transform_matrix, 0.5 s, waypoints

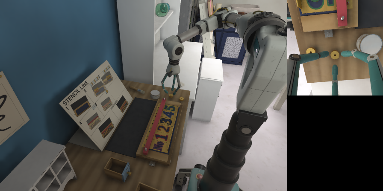R 385 -292 41, 0 0 -100, 87 -50 0, 38, tips 0 -25 199, 22 13 199, -22 13 199. Base. Camera 176 634 716, 32 -73 -60, -92 -39 -2
matrix: 0.500 0.866 0.000 0.385 0.866 -0.500 0.003 -0.292 0.002 -0.001 -1.000 0.041; gripper: 0.038; thumb: 0.000 -0.025 0.199; index: 0.022 0.013 0.199; middle: -0.022 0.013 0.199
base: 0.000 0.000 0.000

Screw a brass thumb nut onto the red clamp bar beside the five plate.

matrix: 0.500 0.866 0.000 0.385 0.866 -0.500 0.003 -0.291 0.003 -0.001 -1.000 0.009; thumb: 0.000 -0.026 0.199; middle: -0.022 0.012 0.199
